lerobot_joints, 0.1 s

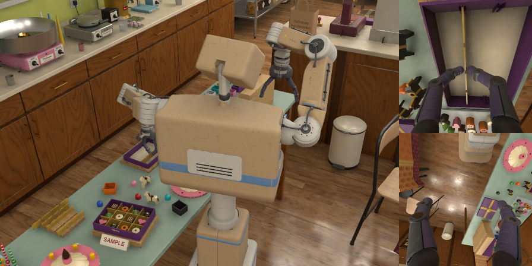R joints 138 7 -113 82 -84 49 68, 385 -139 443, 0 0 -100, 0 100 0, 126, tips 0 -74 146, 0 74 147. L joints 76 47 -114 54 -56 14 -1, 403 484 32, -2 -6 -100, 24 97 -6, 5, tips 0 11 145, 0 -10 146. Torso joints 646. Base. Camera -1256 -324 1298, 80 26 -54, 30 -95 -3
{"right_j1.pos": 138.0, "right_j2.pos": 7.1, "right_j3.pos": -112.6, "right_j4.pos": 82.2, "right_j5.pos": -83.7, "right_j6.pos": 48.7, "right_j7.pos": 68.0, "right_grip.pos": 100, "right_thumb_x.pos": 0.0, "right_thumb_y.pos": -74.4, "right_thumb_z.pos": 146.1, "right_index_x.pos": 0.0, "right_index_y.pos": 73.6, "right_index_z.pos": 146.7, "left_j1.pos": 75.6, "left_j2.pos": 46.6, "left_j3.pos": -113.8, "left_j4.pos": 54.5, "left_j5.pos": -55.6, "left_j6.pos": 14.0, "left_j7.pos": -0.8, "left_grip.pos": 4, "left_thumb_x.pos": 0.0, "left_thumb_y.pos": 11.2, "left_thumb_z.pos": 145.4, "left_index_x.pos": 0.0, "left_index_y.pos": -10.5, "left_index_z.pos": 146.2, "t1.pos": 645.6, "forward.pos": 0.0, "left.pos": 0.0, "turn_left.pos": 0.0}

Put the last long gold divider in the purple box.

{"right_j1.pos": 138.1, "right_j2.pos": 7.2, "right_j3.pos": -112.6, "right_j4.pos": 82.3, "right_j5.pos": -83.8, "right_j6.pos": 48.7, "right_j7.pos": 68.0, "right_grip.pos": 100, "right_thumb_x.pos": 0.0, "right_thumb_y.pos": -74.4, "right_thumb_z.pos": 146.1, "right_index_x.pos": 0.0, "right_index_y.pos": 73.6, "right_index_z.pos": 146.8, "left_j1.pos": 77.0, "left_j2.pos": 47.9, "left_j3.pos": -113.5, "left_j4.pos": 56.8, "left_j5.pos": -56.9, "left_j6.pos": 13.2, "left_j7.pos": -0.3, "left_grip.pos": 6, "left_thumb_x.pos": 0.0, "left_thumb_y.pos": 12.0, "left_thumb_z.pos": 145.4, "left_index_x.pos": 0.0, "left_index_y.pos": -11.5, "left_index_z.pos": 146.2, "t1.pos": 645.6, "forward.pos": -0.1, "left.pos": 0.1, "turn_left.pos": 0.0}
